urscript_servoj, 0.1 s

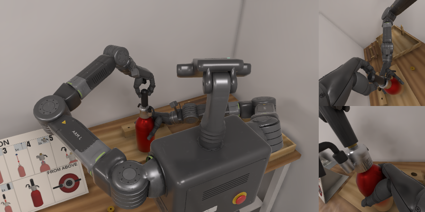R joints 60 45 -83 109 44 -20 91, 454 2 121, -12 83 -55, 99 14 0, 90, tips 14 -3 125, 21 107 122, 4 98 126, -13 100 122, -28 99 105. L joints 100 27 -80 89 109 -69 -19, 459 -6 318, 1 1 -100, -14 99 1, 22, tips 15 -28 124, 23 -65 125, 6 -65 125, -10 -43 56, -22 -42 50. Torso joints 362. Base. Camera -443 359 1002, 71 -34 -61, -43 -90 1
servoj([1.0479, 0.7886, -1.4492, 1.8984, 0.7712, -0.3540, 1.5935]) # right
rq_move(15) # right
set_thumb([0.014, -0.003, 0.125]) # right
set_index([0.021, 0.107, 0.122]) # right
set_middle([0.004, 0.098, 0.126]) # right
set_ring([-0.013, 0.100, 0.122]) # right
set_little([-0.028, 0.099, 0.105]) # right
servoj([1.7423, 0.4650, -1.3952, 1.5493, 1.9019, -1.2063, -0.3255]) # left
rq_move(196) # left
set_thumb([0.015, -0.028, 0.124]) # left
set_index([0.023, -0.065, 0.125]) # left
set_middle([0.006, -0.065, 0.125]) # left
set_ring([-0.010, -0.043, 0.056]) # left
set_little([-0.022, -0.042, 0.050]) # left
set_torso([0.362])
set_base([0.000, 0.000, 0.0000])

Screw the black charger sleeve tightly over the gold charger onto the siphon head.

servoj([1.0605, 0.7869, -1.4597, 1.8966, 0.7877, -0.3597, 1.5900]) # right
rq_move(56) # right
set_thumb([0.015, 0.027, 0.127]) # right
set_index([0.021, 0.098, 0.125]) # right
set_middle([0.004, 0.081, 0.125]) # right
set_ring([-0.013, 0.092, 0.123]) # right
servoj([1.6809, 0.3519, -1.3090, 1.3252, 2.0583, -1.4494, -0.8201]) # left
rq_move(236) # left
set_thumb([0.015, -0.037, 0.122]) # left
set_index([0.023, -0.061, 0.123]) # left
set_middle([0.006, -0.061, 0.124]) # left
set_ring([-0.010, -0.044, 0.056]) # left
